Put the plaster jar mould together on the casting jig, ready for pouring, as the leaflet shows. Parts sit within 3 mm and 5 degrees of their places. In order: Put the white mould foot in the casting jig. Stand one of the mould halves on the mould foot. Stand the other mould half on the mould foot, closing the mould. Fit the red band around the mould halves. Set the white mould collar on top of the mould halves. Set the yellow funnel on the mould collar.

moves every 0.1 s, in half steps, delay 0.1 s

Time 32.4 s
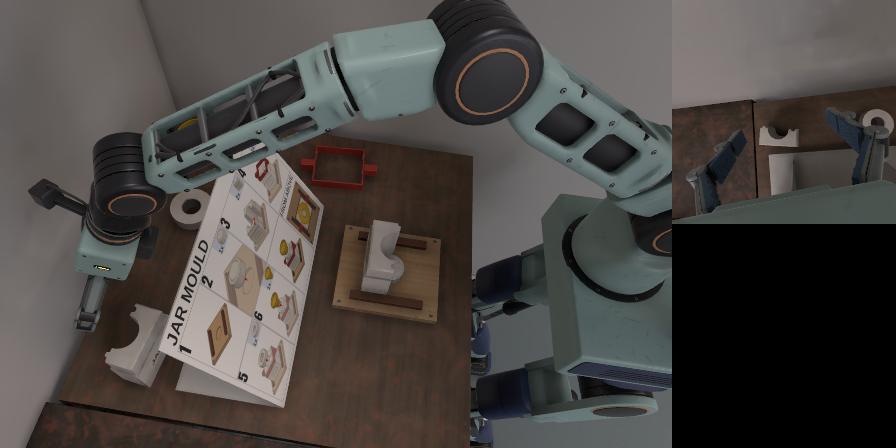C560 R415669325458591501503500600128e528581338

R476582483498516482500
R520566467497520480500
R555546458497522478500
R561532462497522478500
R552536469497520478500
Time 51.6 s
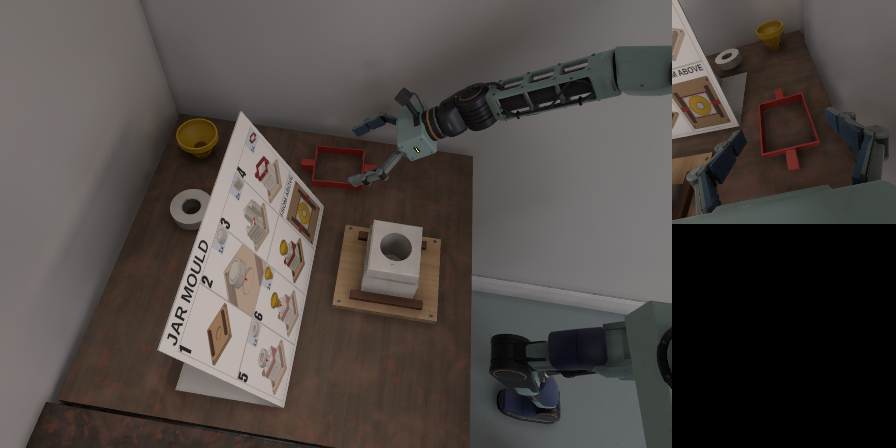C560 R517710419423563507508500600128e632611380

R480526501
R474534501
R474532501
R480526501
R486516500
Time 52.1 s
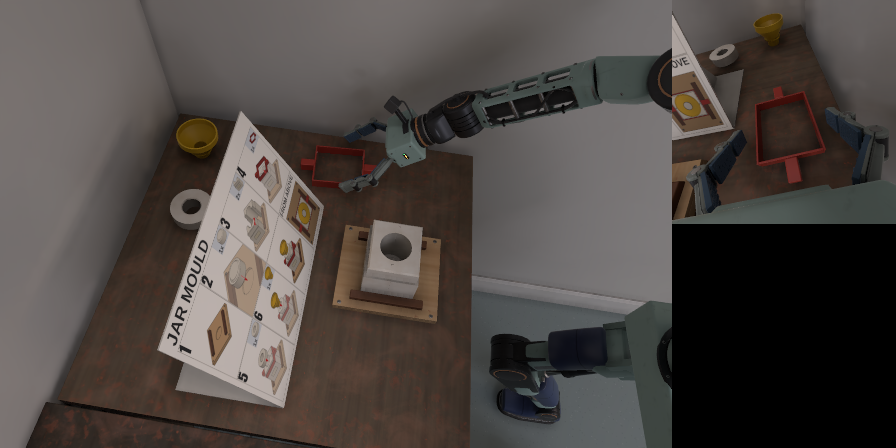C560 R511717419423563506508500600128e627619382

R494508503
hold
hold
hold
R500500498500500500460
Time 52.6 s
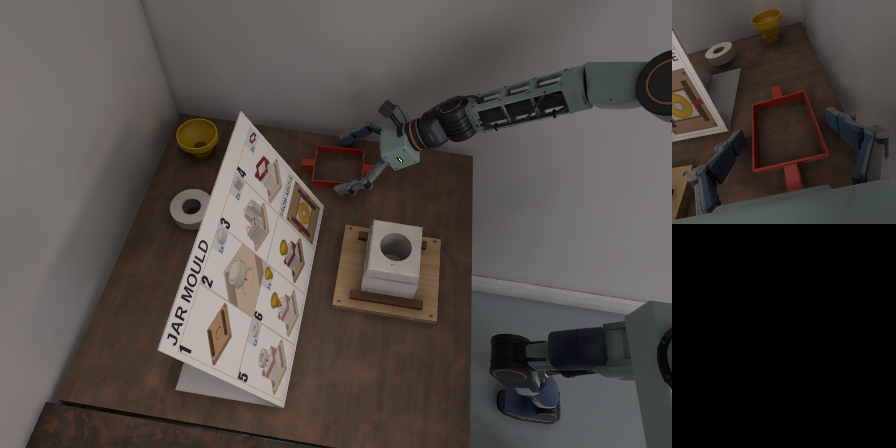C560 R510719420423563507508500600128e626620382

R500500498500500500460
R500500500500500500460
R500500500500500500460
R500500500500500500460
R500500500500498500490
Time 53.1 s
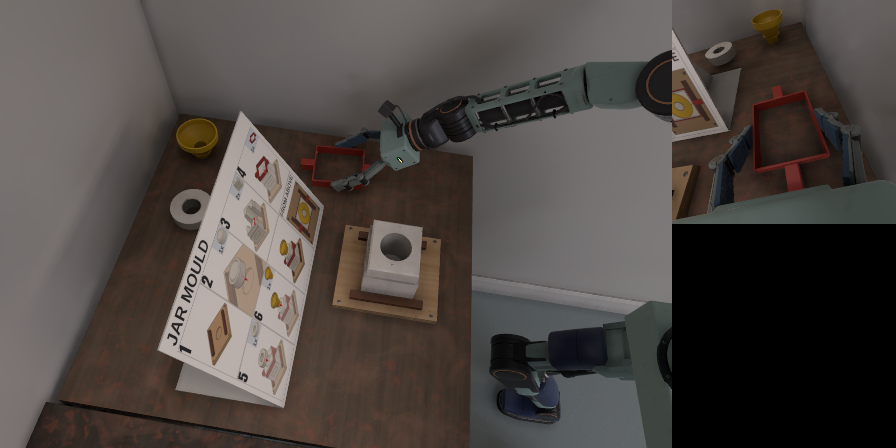C560 R510719419423563507508500600099e626620382

R500490498500498500490
R499472494500500500490
R500452486500508500500
R501438476500518500500
R504434467500526500500
